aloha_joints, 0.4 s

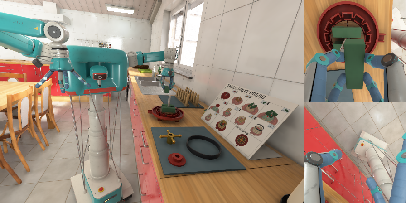R joints 101 74 -83 122 110 -84 -95, 374 -240 246, 1 1 -100, -95 31 -1, 62, tips 0 -38 123, 95 0 110, 0 38 123, -95 0 110. L joints 77 80 -65 115 -79 92 -29, 405 332 210, -1 1 -100, 15 -99 -1, 40, tips 0 25 123, 28 0 122, 0 -28 122, -25 0 122. Torso joints 532. Base. Camera 1059 -322 416, -73 60 -32, 62 78 8
[1.342, 1.398, -1.127, 2.001, -1.382, 1.605, -0.511, 0.32, 0.000, 0.025, 0.123, 0.028, 0.000, 0.122, 0.000, -0.028, 0.122, -0.025, 0.000, 0.122, 1.771, 1.287, -1.455, 2.126, 1.922, -1.460, -1.650, 0.49, 0.000, -0.038, 0.123, 0.095, 0.000, 0.110, 0.000, 0.038, 0.123, -0.095, 0.000, 0.110, 0.532, 0.000, 0.000, 0.000]

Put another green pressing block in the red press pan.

[1.247, 1.335, -1.173, 1.994, -1.496, 1.511, -0.513, 0.20, 0.000, 0.009, 0.116, 0.005, 0.000, 0.112, 0.002, -0.005, 0.112, -0.002, 0.000, 0.112, 1.770, 1.287, -1.455, 2.126, 1.922, -1.460, -1.651, 0.49, 0.000, -0.037, 0.123, 0.096, 0.000, 0.109, 0.000, 0.038, 0.123, -0.097, 0.000, 0.108, 0.532, 0.000, 0.000, 0.000]
